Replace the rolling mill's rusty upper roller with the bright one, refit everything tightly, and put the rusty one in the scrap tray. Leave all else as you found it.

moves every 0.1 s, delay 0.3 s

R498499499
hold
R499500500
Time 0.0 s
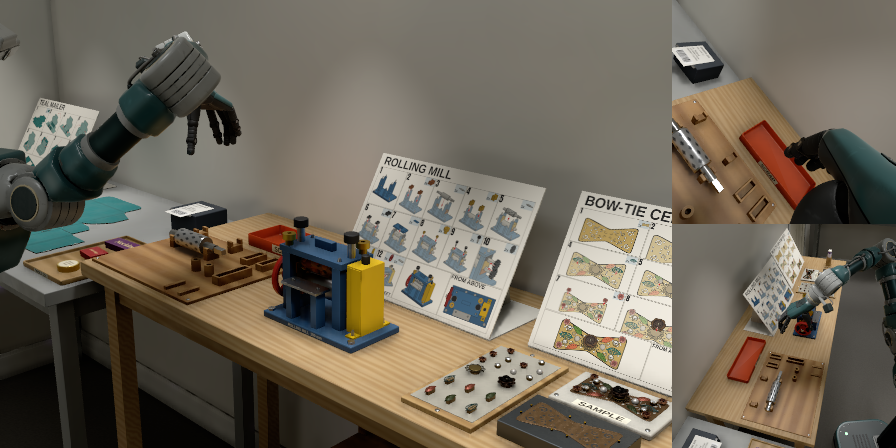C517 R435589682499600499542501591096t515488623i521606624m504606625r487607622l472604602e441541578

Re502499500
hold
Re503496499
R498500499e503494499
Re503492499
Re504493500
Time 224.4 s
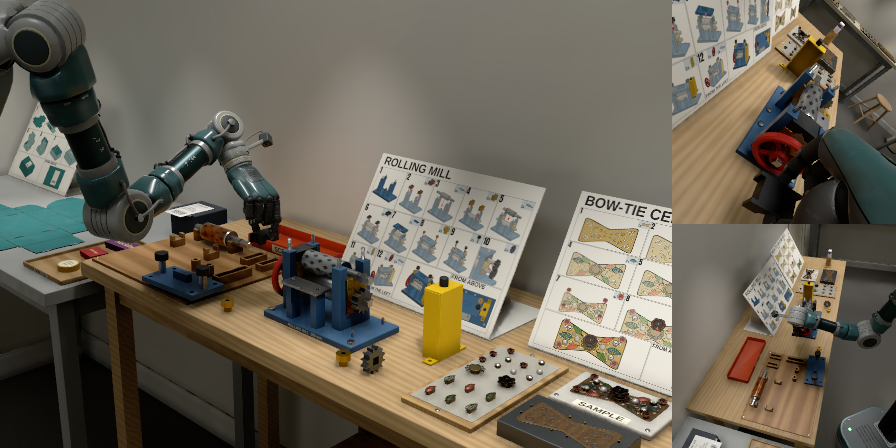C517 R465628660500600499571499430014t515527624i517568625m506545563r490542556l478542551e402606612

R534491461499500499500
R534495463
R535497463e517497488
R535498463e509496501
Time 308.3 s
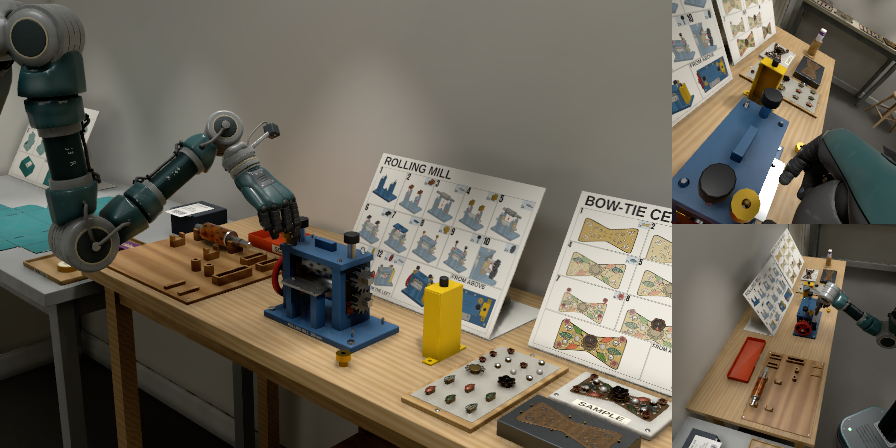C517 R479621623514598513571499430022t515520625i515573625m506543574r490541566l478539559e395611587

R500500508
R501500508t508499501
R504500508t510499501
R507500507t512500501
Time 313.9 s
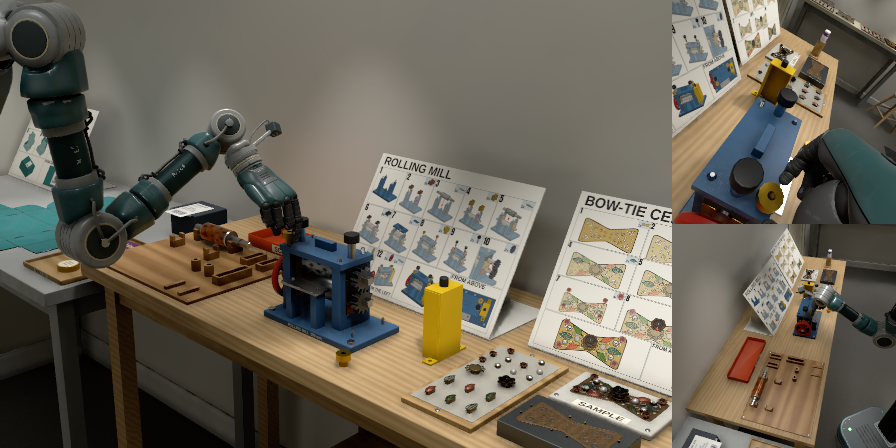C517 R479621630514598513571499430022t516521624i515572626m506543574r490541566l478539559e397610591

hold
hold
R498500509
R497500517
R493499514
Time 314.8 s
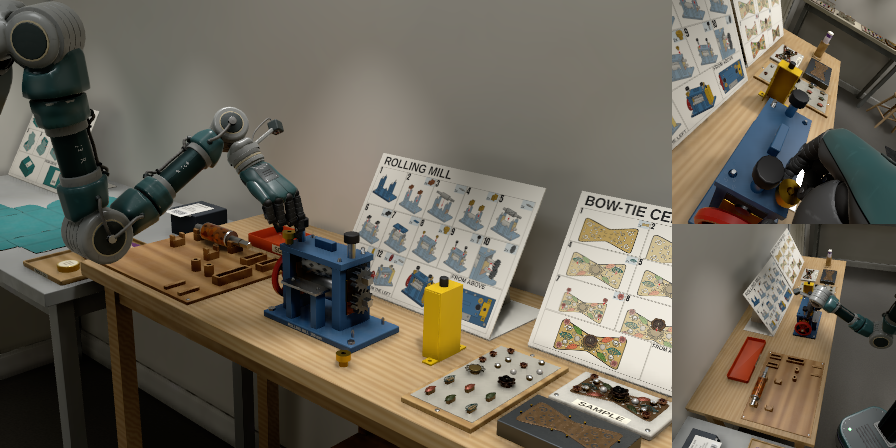C517 R479621635515598513571498429025t516521624i515577626m506543574r490541566l478539559e398610595

R490500496i500488498
R489499500i500487498
R489499503i501486498
R488500500i502486499
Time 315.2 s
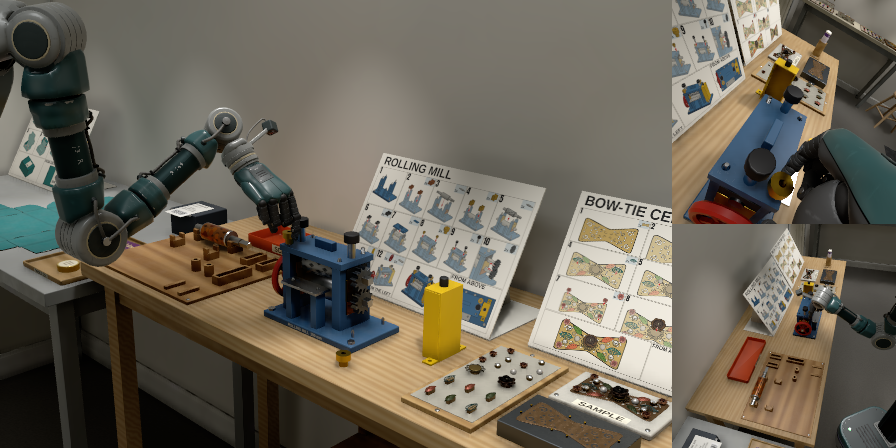C517 R476621633515598513571498430026t516521624i515580626m506543574r490541566l478539559e395610593

R488500494i502486499
R497499486i502490499
R509499480i500503500e506501485
R514500480i499507501
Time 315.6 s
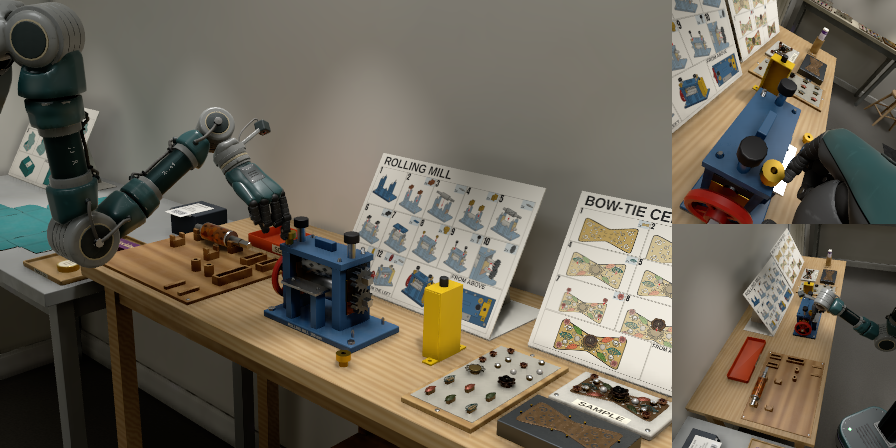C517 R472621633515598513571499429022t516521624i514573625m506543574r490541566l478539559e392611593

R514500483i499508501
R514499486
R514499489
R513499499
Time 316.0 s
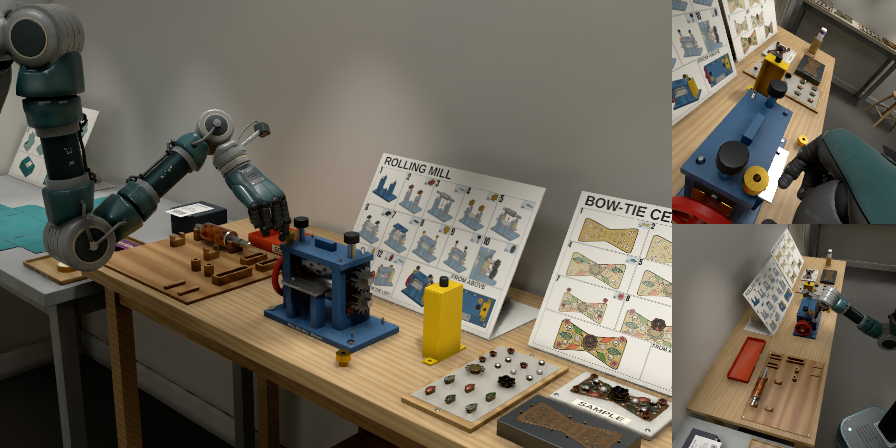C517 R474621627515598513571499430020t516521624i516569625m506543574r490541566l478539559e393611588

R511500508
R506499511
R501499509
R501500508t506498501
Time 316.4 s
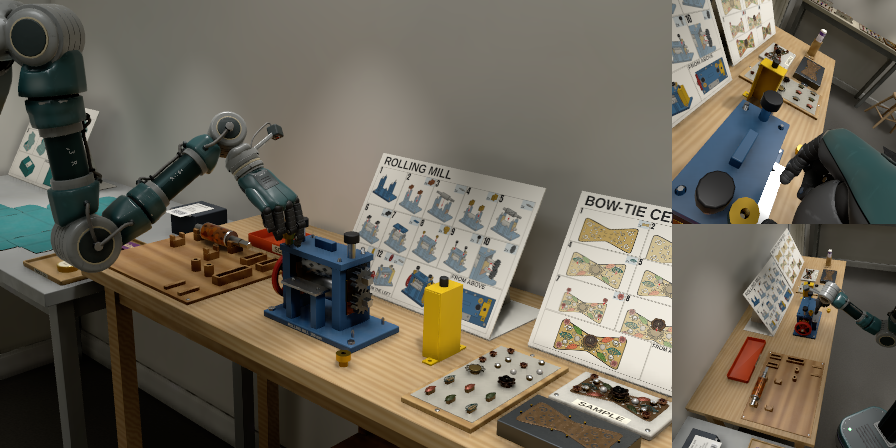C517 R480621623514598513571499430022t516521624i515573625m506543574r490541566l478539559e397611587

R503500508t508498501
R505500507t511499501
R507500506t513501501
R506500509t514505501
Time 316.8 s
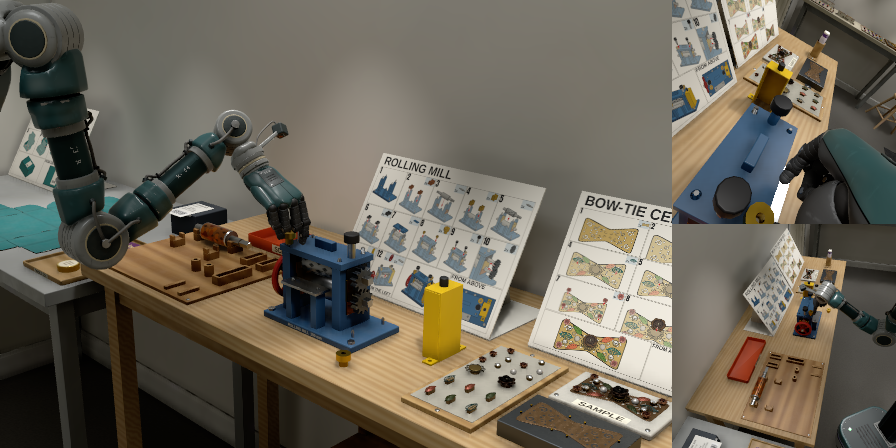C517 R482621625514598513571499430022t508521623i515573625m506543574r490541566l478539559e399610589

R503500512t514510500
R492500516t508512499e499500507
R480500518t499505499
R478499513t494500500
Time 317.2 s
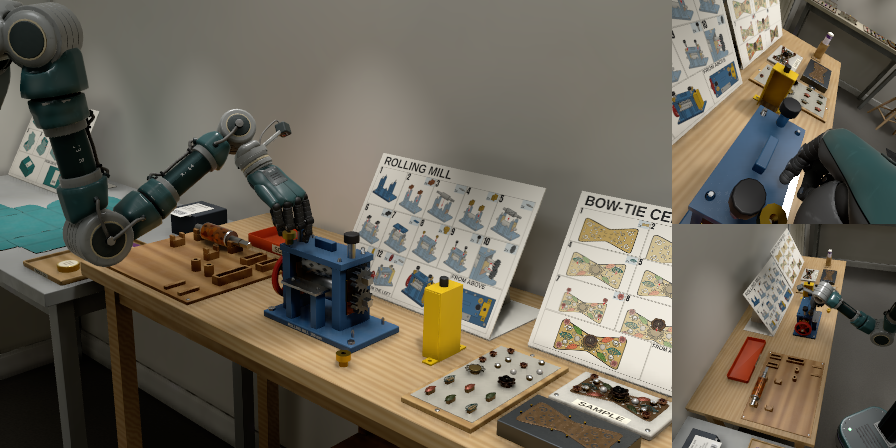C517 R484621629514598513572499430031t515512625i515573625m506543574r490541566l478539559e400610592

R482498504t494498500
R489500496t496498500
R491500492i499492500
R491499494i499489499
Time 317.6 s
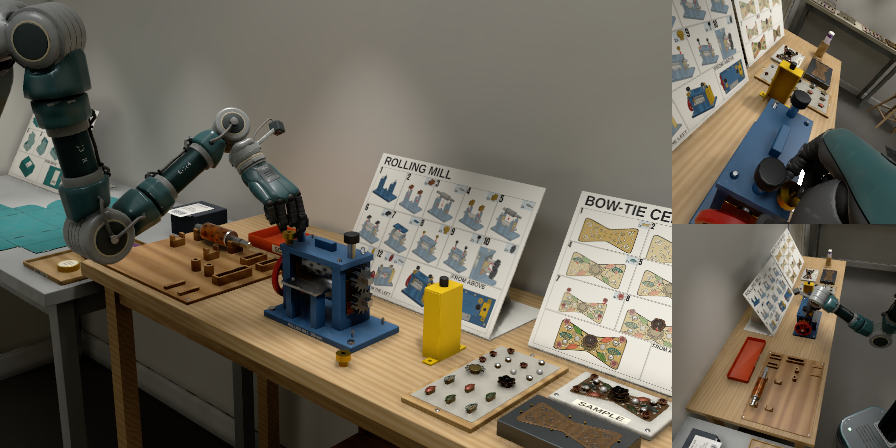C517 R479621636515598513571498430022t519522624i515576625m506543574r490541566l478539559e398610595

R490500496i499488499
R490500500i500486499
R490500502i501486499
R488500499i502486498
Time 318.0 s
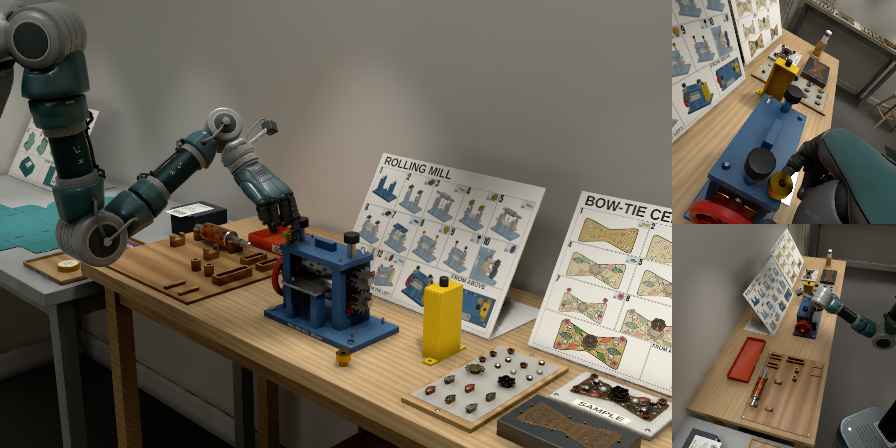C517 R476621633515598513571498430026t516521624i514581626m506543574r490541566l478539559e396611593

R488500494i502486498
R497500486i502491498
R509500480i500504501e506500485
R515500480i500508501
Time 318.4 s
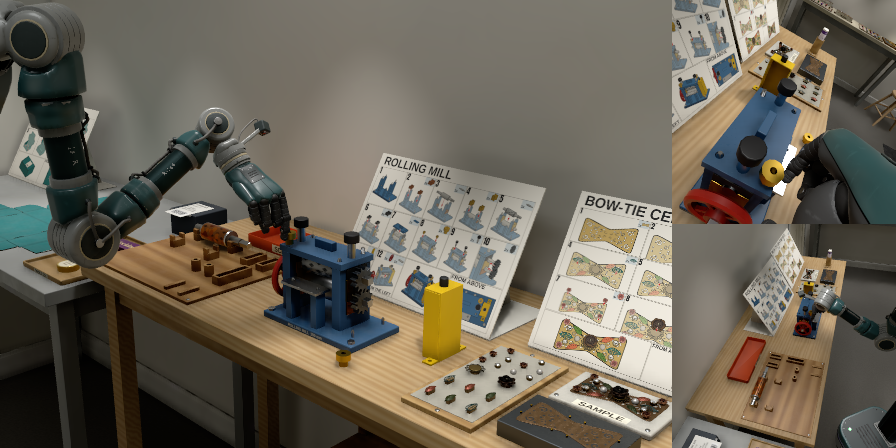C517 R472621633515598513571499429022t516521624i514572625m506543574r490541566l478539559e392611592

R514500484i499507501
R513499487
R514498489
R514499498
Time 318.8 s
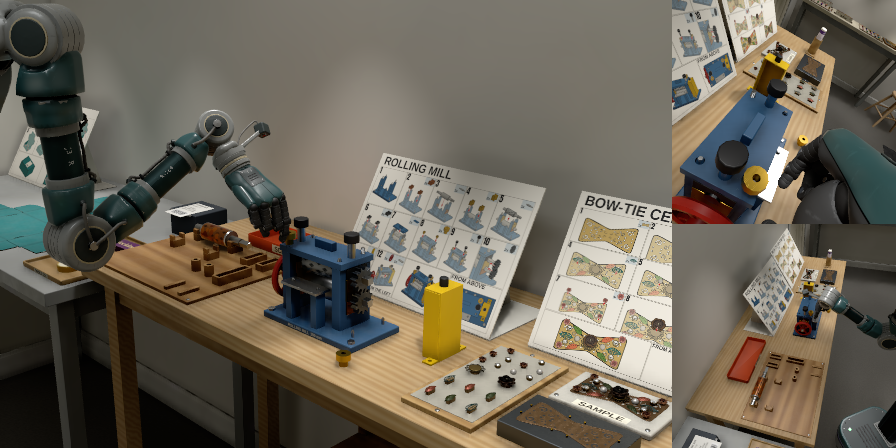C517 R474621627514598513571499430021t515521624i516570625m506543574r490541566l478539559e393611587

R512500508
R506500511
R501500509
R500500508t507499501
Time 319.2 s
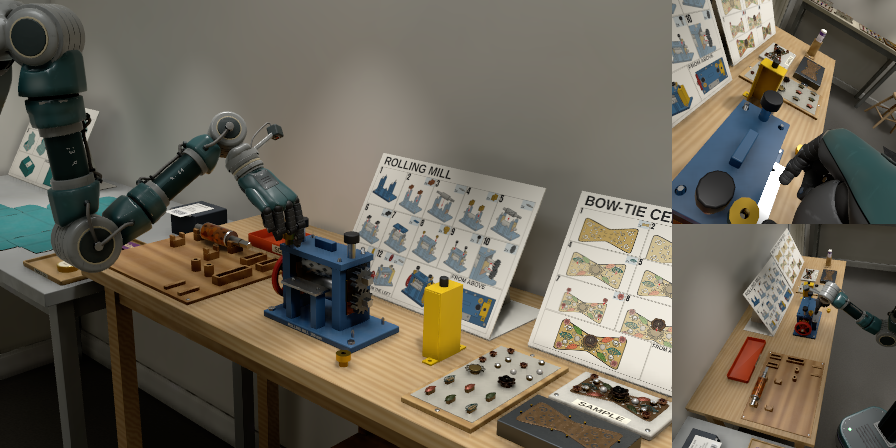C517 R480621623514598513571499430022t515521624i515573625m506543574r490541566l478539559e397611586

R502500508t509498501
R505500507t511499501
R508500507t513501501
R507500509t514504501
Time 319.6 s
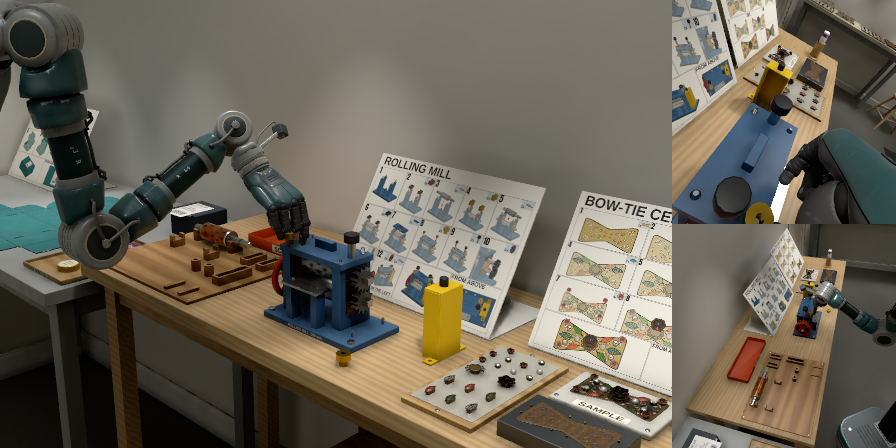C517 R482621625514598513571499430022t508521623i515573625m506543574r490541566l478539559e399610589

R503500512t514509500
R491500516t509512499e499500508
R480499519t499505499
R478499513t494500500
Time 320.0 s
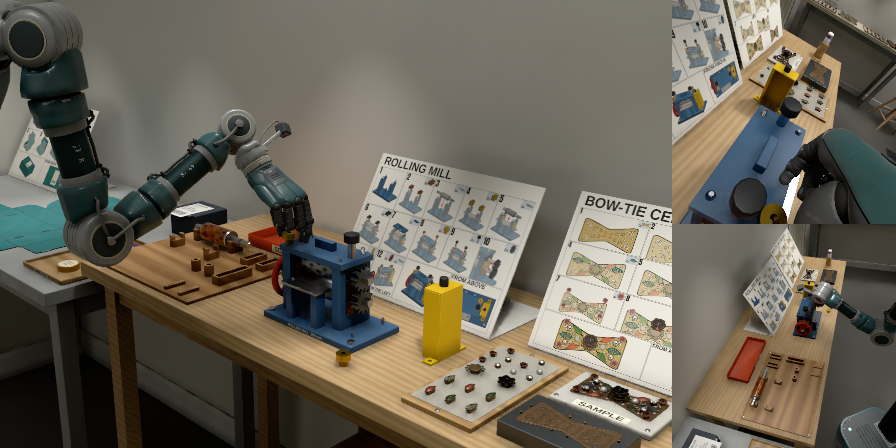C517 R484621629514598513572499430031t515512625i515573625m506543574r490541566l478539559e401610591

R483499504t493498500
R489500496
R491500492t498499500
R490500493i499490499
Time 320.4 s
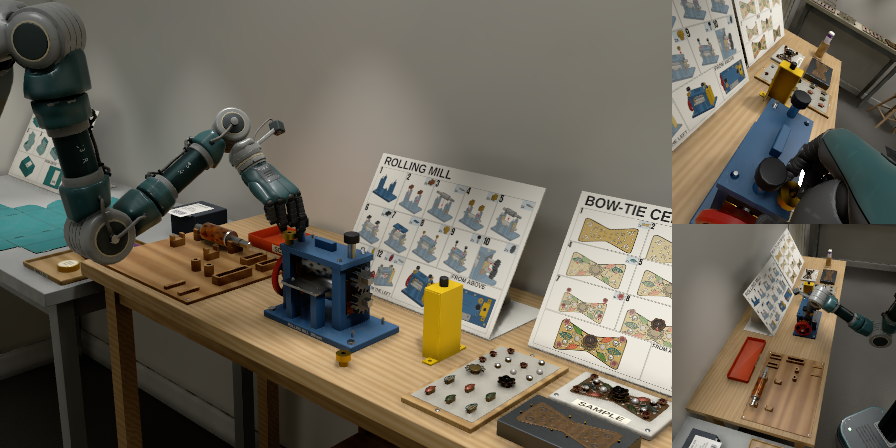C517 R479621636515598513571498430022t520522624i515576625m506543574r490541566l478539559e399610595

R489500496i499488499
R490500500i500487499
R490500503i502486499
R488500499i502487499
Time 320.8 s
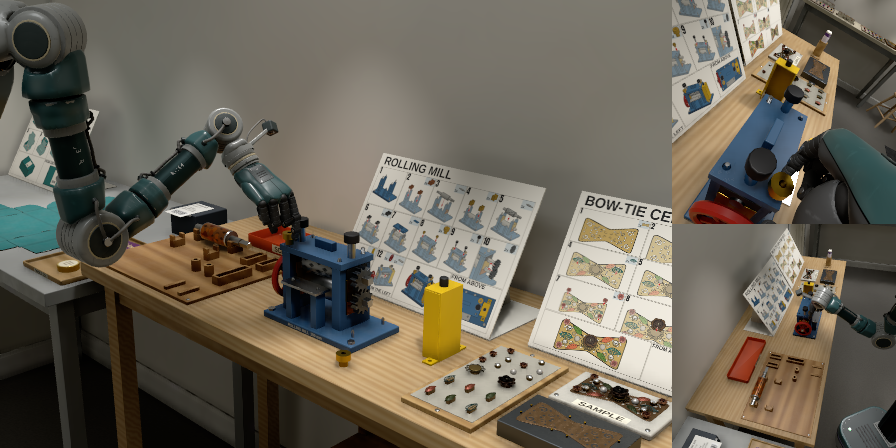C517 R476621633515598513571498430027t515520624i515581626m506543574r490541566l478539559e396611593

R488500494i503486498
R497500486
R509500481i500503500e506500486
R516499487i499507501
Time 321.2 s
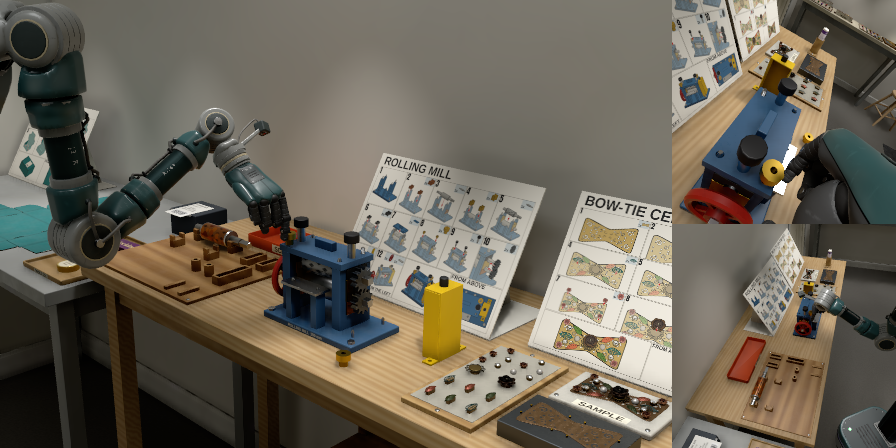C517 R472621633515598513571499429023t515520624i514573625m506543574r490541566l478539559e393611592

R517500498i499507501
R514500507i499504501
R510499510
R505499506
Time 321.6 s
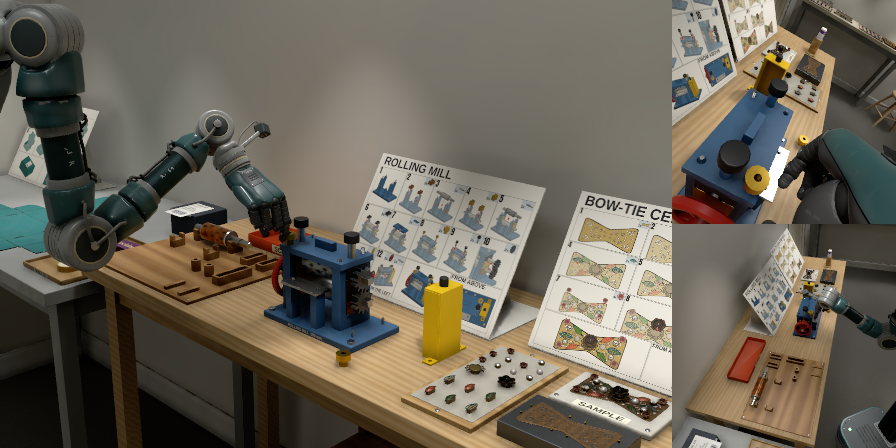C517 R474621628514598513571499430021t515520624i516569625m506543574r490541566l478539559e394611588

R501499501
hold
hold
hold
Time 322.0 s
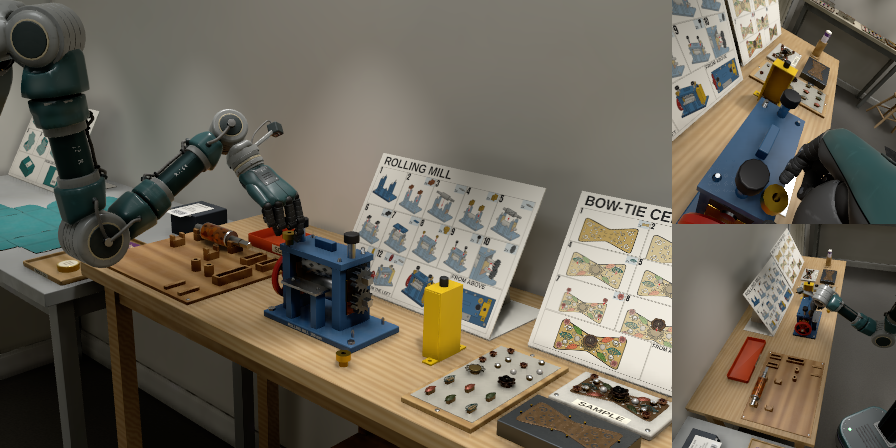C517 R479621631514598513571499430023t515520624i515573626m506543574r490541566l478539559e398610591

R499500509
R498500517
R493499514
R489499505
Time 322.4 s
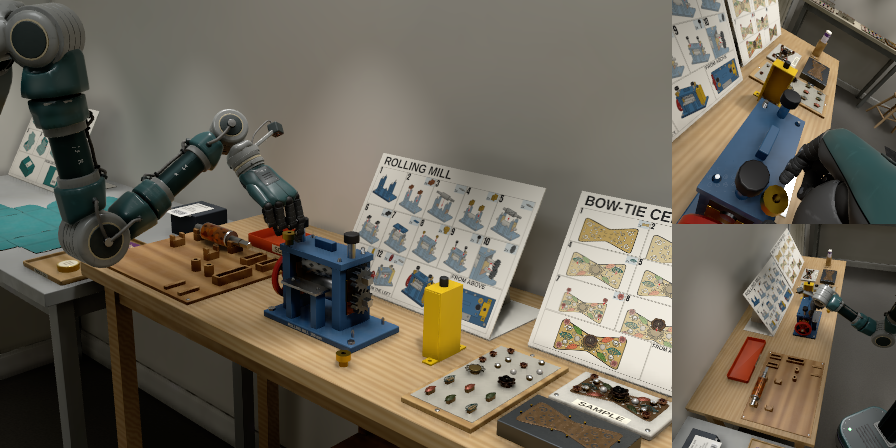C517 R479621631515598513571499430023t515520624i515573626m506543574r490541566l478539559e398610591

R489499497
R491500493i500491499
R490500494i500489499
R490500496i500488498
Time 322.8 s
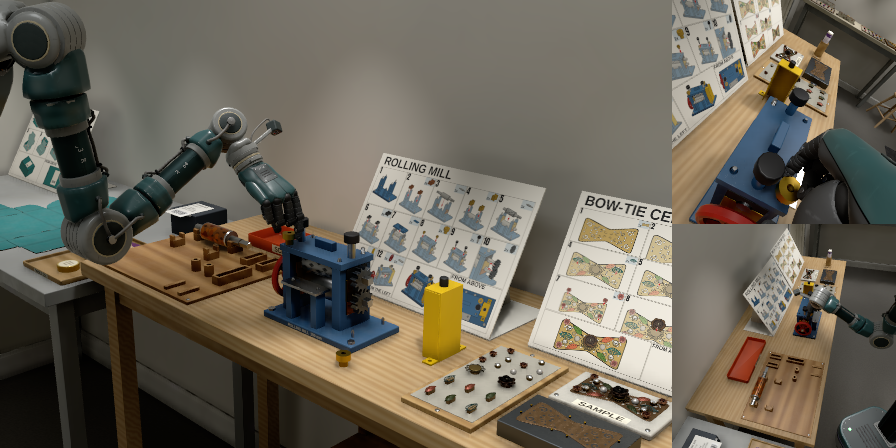C517 R478621635515598513571498430026t515520624i515580626m506543574r490541566l478539559e397610595

R490500500i501487498
R490500503i501486498e498500497
R487499500i502486498
R487499494i502486498
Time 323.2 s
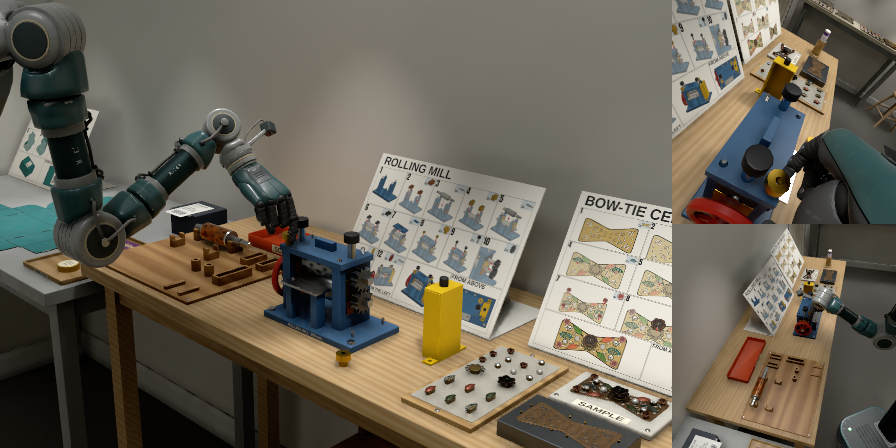C517 R475621633515598513571498429026t515520624i514580626m506543574r490541566l478539559e395611592

R497499486i502490499
R509500480i500503501
R514500480i499508502
R514500483
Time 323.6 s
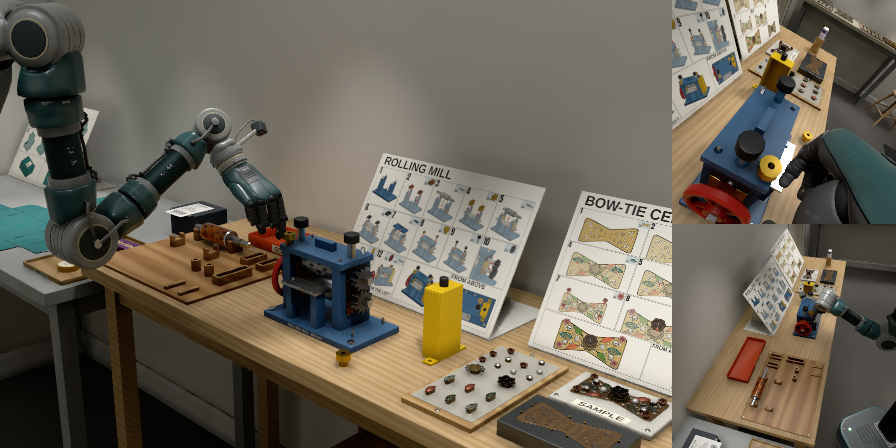C517 R470621632515598513571499430020t515520624i516567624m506543574r490541566l478539559e392611590

R514499486
R514499490
R513499499i500501500
R512499508
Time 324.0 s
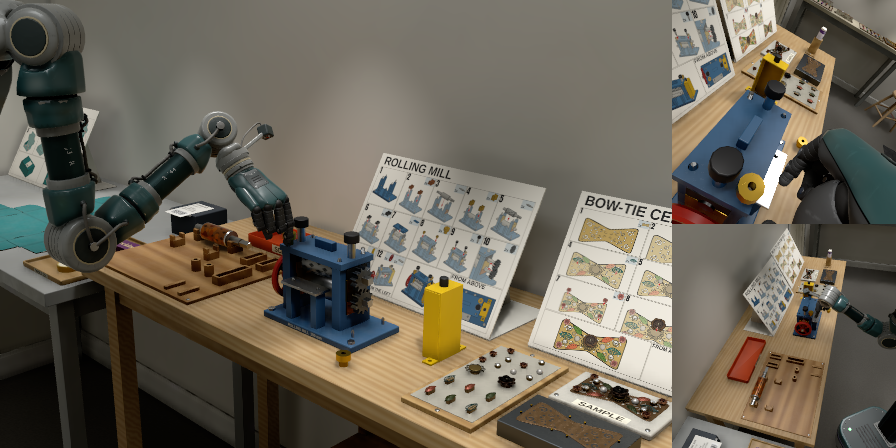C517 R476622625514598513571499430022t515520624i515572625m506543574r490541566l478539559e394611586

R506499510e511499506
R501500509
R501500508t507499501
R503500508t509499501
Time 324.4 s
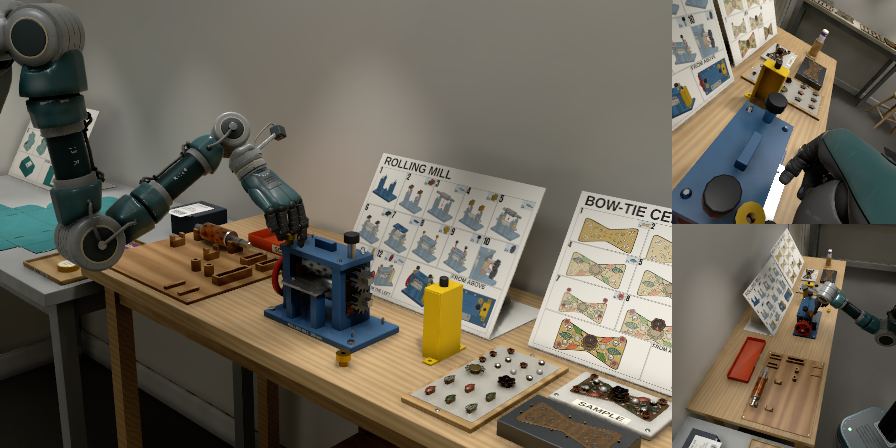C517 R482621624514598513571499430023t512520624i515573626m506543574r490541566l478539559e398610587

R505500507t511500501
R507500507t513502501
R506500509t515505501
R503500512t514510500
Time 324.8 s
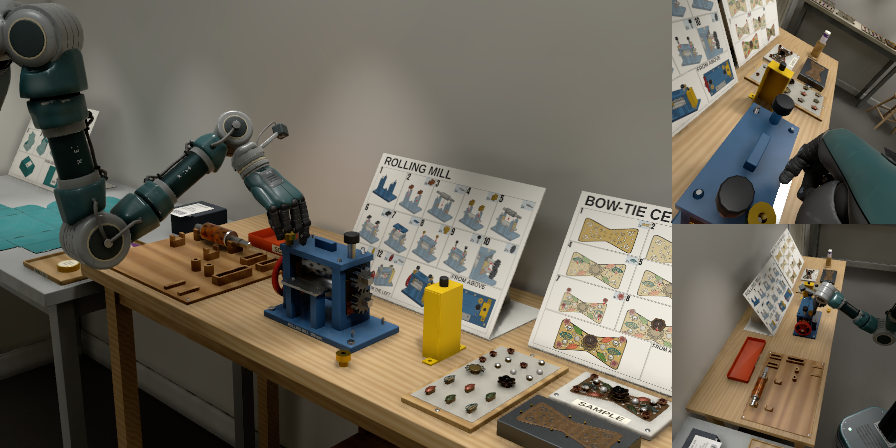C517 R482621626514598513571499430025t507518624i515573626m506543574r490541566l478539559e400610588

R492500516t509512499
R480499519t500505499
R477499513t494500500
R483499503t493498500
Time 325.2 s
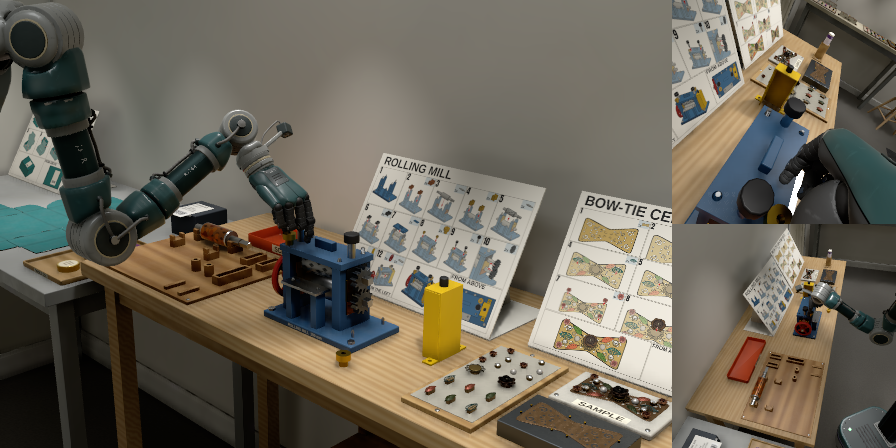C517 R484622630514598513571499430026t521517625i515573626m506543574r490541566l478539559e402610592

R489500496t495498500
R491500493i499492499
R491500493i499489499
R490500496i499488499
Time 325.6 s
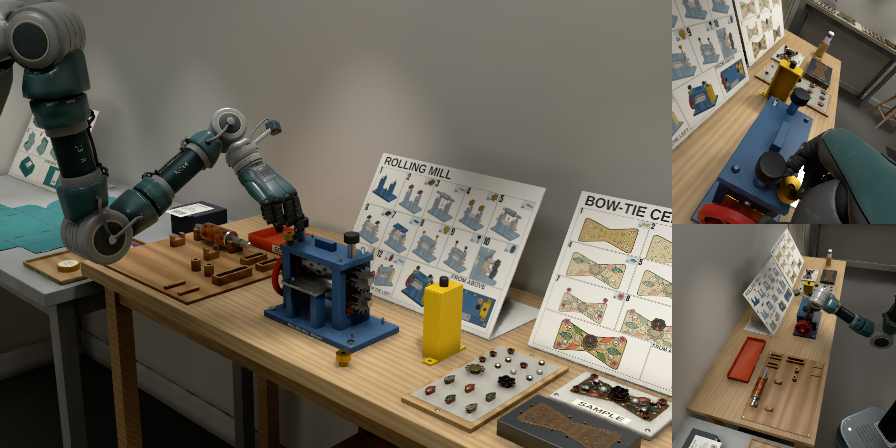C517 R478622636515598513571498430025t518522624i516580626m506543574r490541566l478539559e398610594

R490500500i500486498e498501496
R489500502i500485498
R486500499i501484498
R487500494i502486498
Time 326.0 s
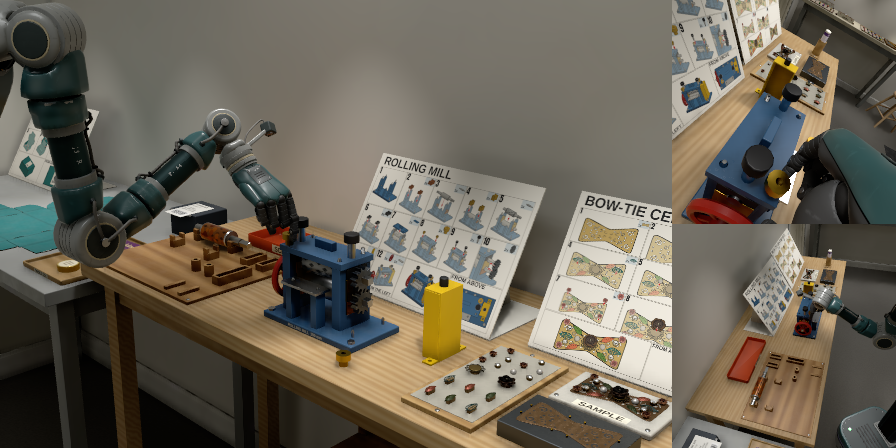C517 R475621633515598513571498430026t516521624i515581626m506543574r490541566l478539559e395611592

R498500486
R509500480i500504501
R514500480i500508502
R514500484
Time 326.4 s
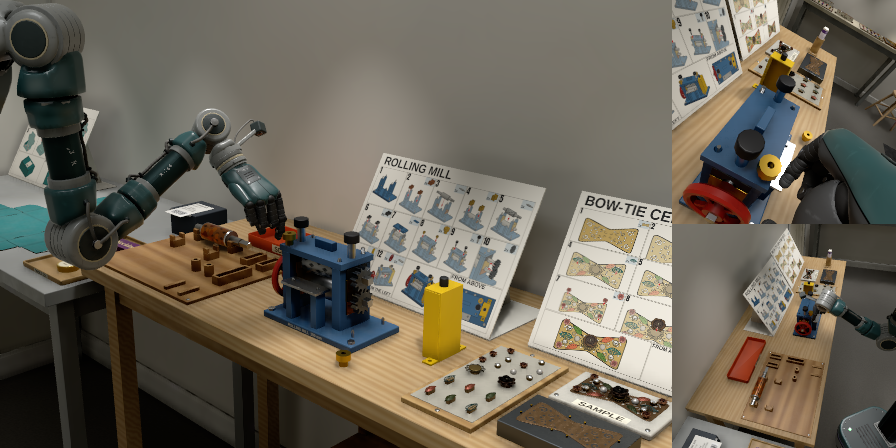C517 R470621632515598513571499430019t515521624i515567624m506543574r490541566l478539559e392611590

R514499487
R514499489
R514499498e513498499
R512499508e514498505
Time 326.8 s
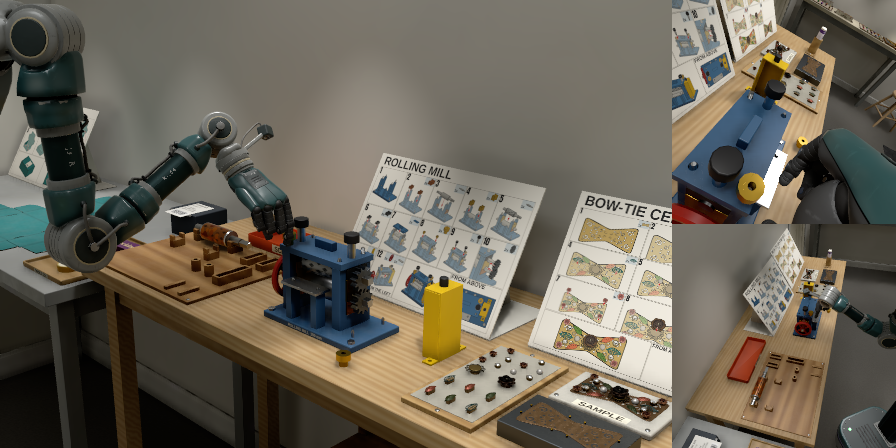C517 R476622625514598513571499430022t515521624i515572625m506543574r490541566l478539559e394611586

R506499510
R501500509
R501500508t507499501
R503500508t509498501
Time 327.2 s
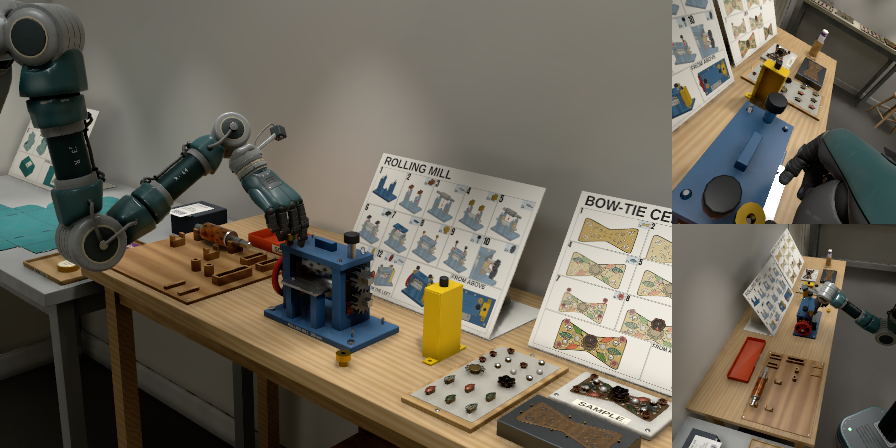C517 R482622624514598513571499430022t512521624i515573626m506543574r490541566l478539559e399610586

R505500507t511499501
R507500508t513500501
R506500512501500499500t516501501
R503500515t520502501
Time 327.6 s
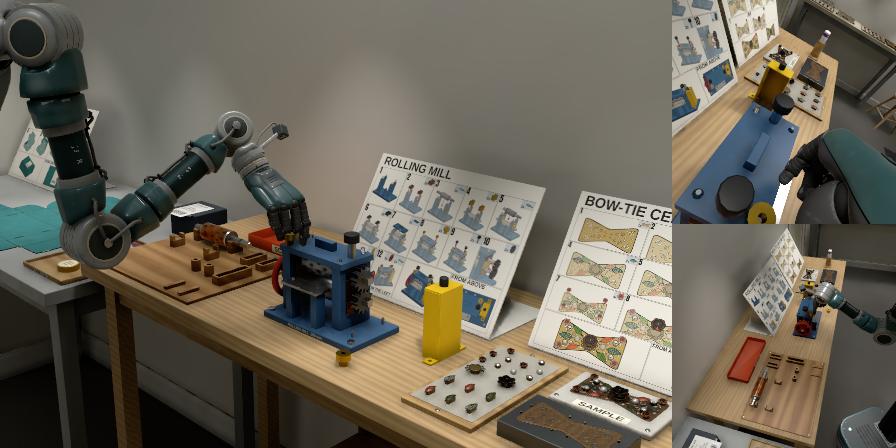C517 R482622626514598513571499430023t507520624i515573626m506543574r490541566l478539559e400610588

R494500513t523505501
R486500508t524507500
R486500501t504505499
Rt492500500
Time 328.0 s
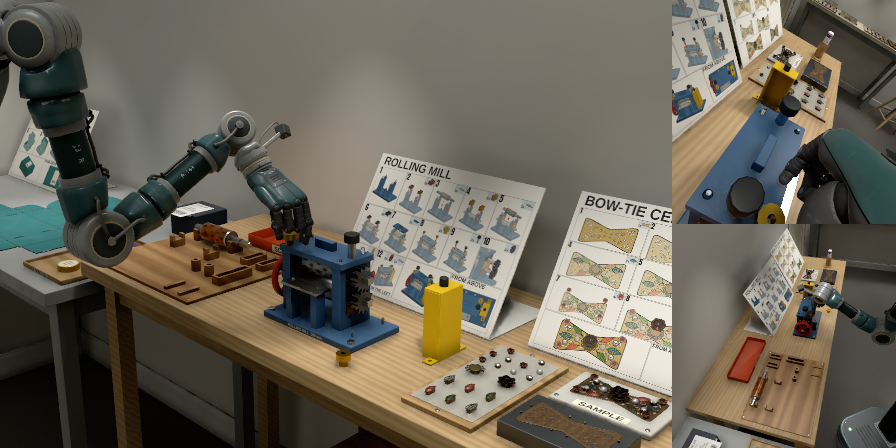C517 R483622628514598513572499431028t504515624i515573626m506543574r490541566l478539559e401610590

Rt490499501
R498500499t493499500
Rt497500500
hold
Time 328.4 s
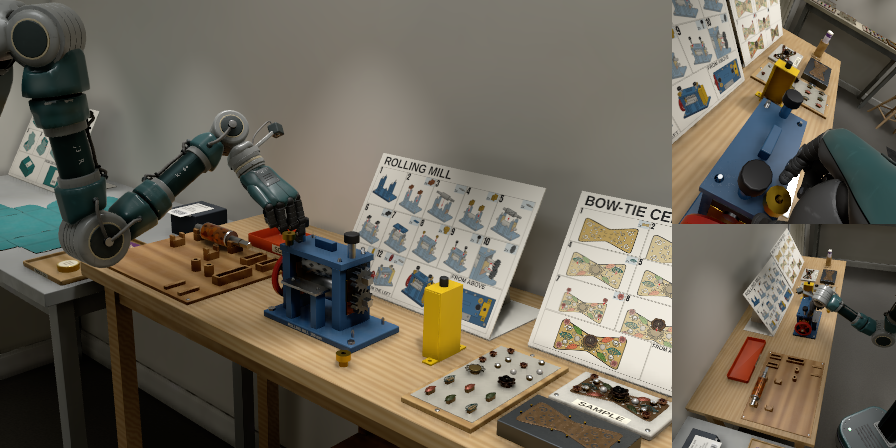C517 R480622631515598513571499430021t523522624i515573626m506543574r490541566l478539559e398610590

R498499500t499500500
hold
hold
hold
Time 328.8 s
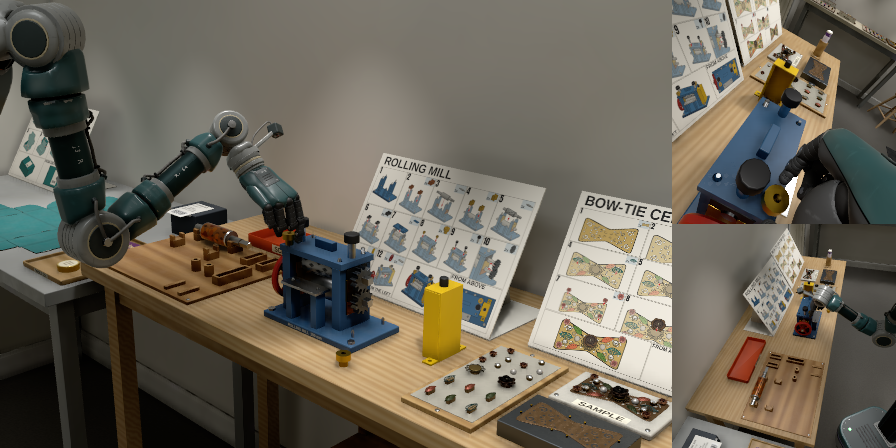C517 R479622631515598513571499430022t516521624i515573626m506543574r490541566l478539559e398610590

R500500509
R500500516
R496499512
R491499502e499501498
R490499496
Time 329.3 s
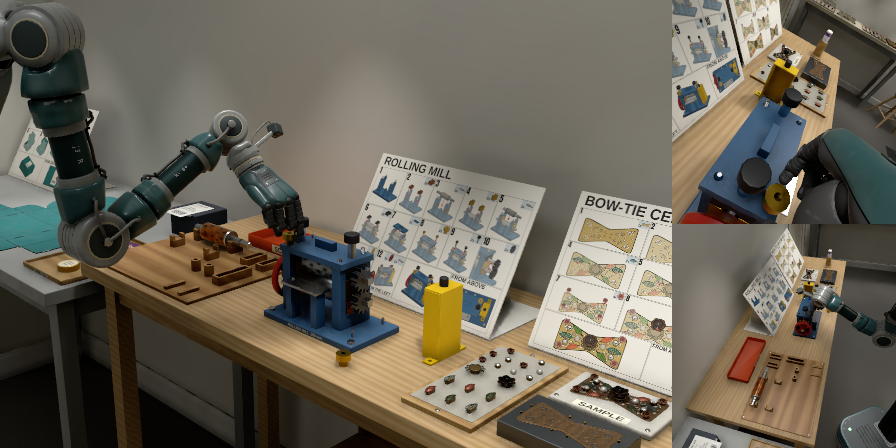C517 R479622632515598513571499430022t515521624i515573626m506543574r490541566l478539559e398610592

R492500494i499495499
R493500494i499493499
R493499495i499491499
R496499491i499490499
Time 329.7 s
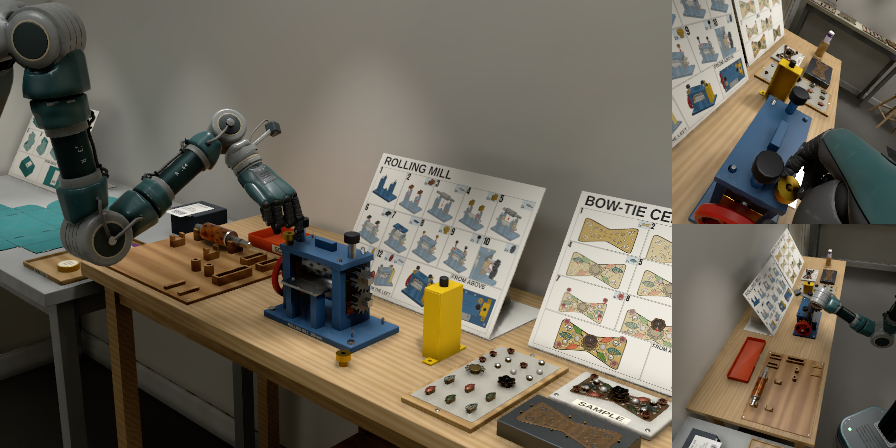C517 R478622635515598513571499430025t515521624i516579626m506543574r490541566l478539559e398610592

R499499489i500489499
R505499493
R509500500i500495499
R508500510i500501500
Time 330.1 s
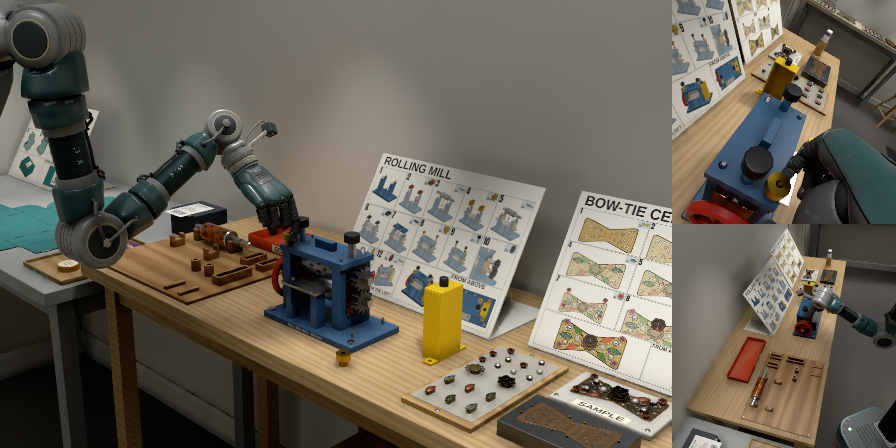C517 R476622632515598513571499430024t515521624i514577626m506543574r490541566l478539559e396611590

R503500516i500503500
R496499511i500503500
R490499503
R490499496i500498500
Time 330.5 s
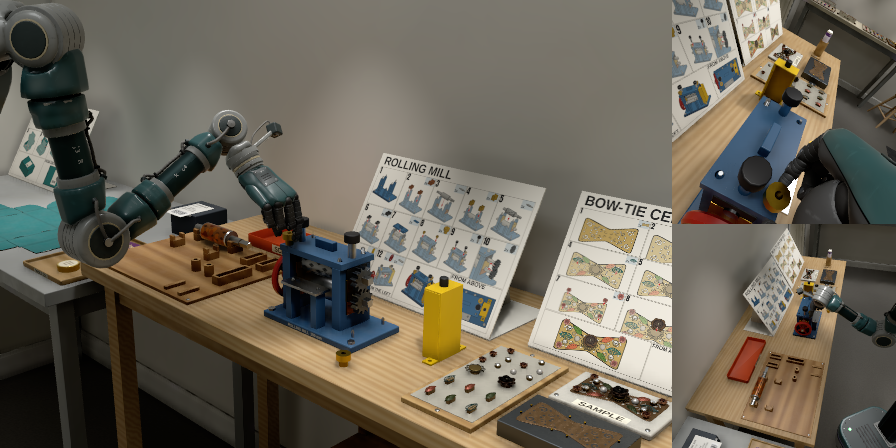C517 R479622632515598513571499430021t515521624i515570625m506543574r490541566l478539559e398610592

R492500493i500495500
R492500493i499492500
R492500493i499491499
R495500491i499490499
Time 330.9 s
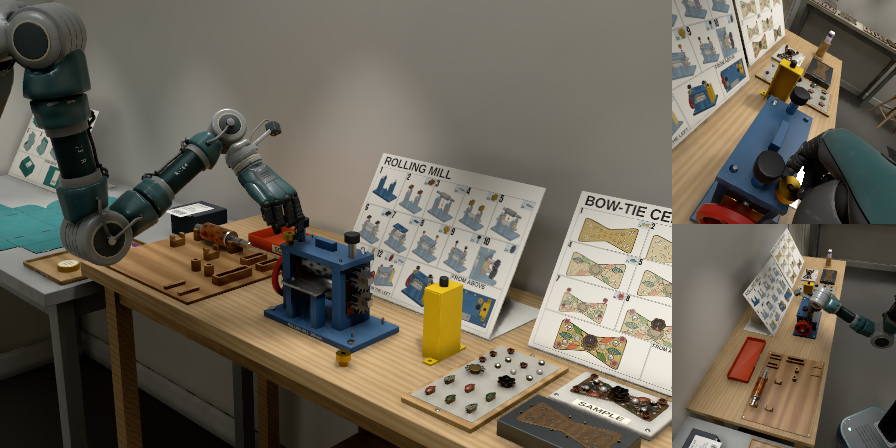C517 R478622635515598513572499430025t515521624i516579626m506543574r490541566l478539559e398610593

R499500489i500489499e502500491
R505499493i501491499
R509499499
R508500510i500502500
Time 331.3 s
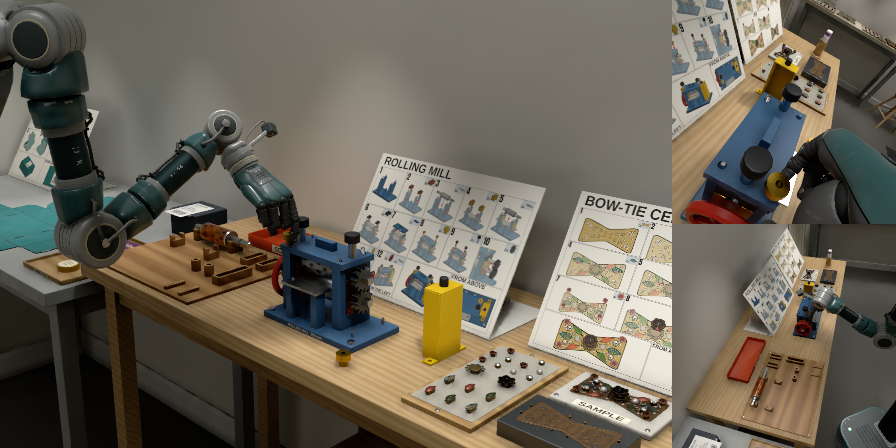C517 R476622632515598513571499430024t515521624i515576626m506543574r490541566l478539559e396611591

R503500516i500504500
R496499512i500504500
R490499503
R490499496
